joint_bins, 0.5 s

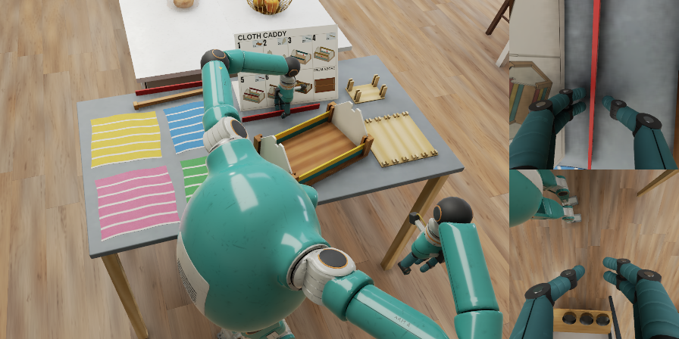R joints 81 100 -44 135 122 -98 67, 261 -295 1118, -1 0 -100, 99 -11 -1, 26, tips 0 -22 146, 12 21 146, -12 21 147. L joints 55 88 -64 87 90 -73 90, 420 533 883, 1 9 -100, -22 -97 -9, 23, tips 0 20 146, 12 -19 147, -12 -19 146. Torso joints 489. Base. Camera -376 -515 2090, 35 53 -77, 87 -50 5

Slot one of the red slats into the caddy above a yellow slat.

128 128 128 128 128 128 128 53 128 128 128 128 128 128 128 128 128 127 128 128 128 128 129 128 24 128 124 128 128 133 128 128 132 128 128 128 128 128
